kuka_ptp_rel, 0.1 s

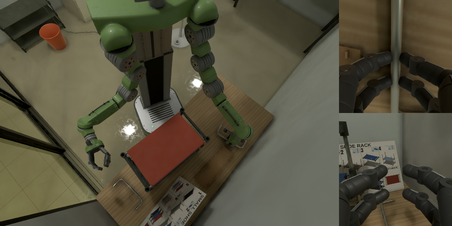R joints 67 -15 30 84 113 -88 35, 463 -485 271, 99 12 -1, 12 -99 0, 18, tips 18 -17 147, 18 17 147, -18 17 146, -18 -17 147. L joints 12 26 14 48 34 -107 -34, 585 301 22, 0 0 -100, -55 83 0, 6, tips 19 11 146, 18 -11 146, -18 -11 146, -18 12 146. Torso joints 710. Base. Camera 663 -226 1303, -31 16 -94, 38 92 3

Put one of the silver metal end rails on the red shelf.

R: GRIP(18.0)
L: PTP_REL {A1 -0.02, A2 -0.82, A3 1.81, A4 0.92, A5 1.46, A6 -2.79, A7 1.48}
L: GRIP(0.0)
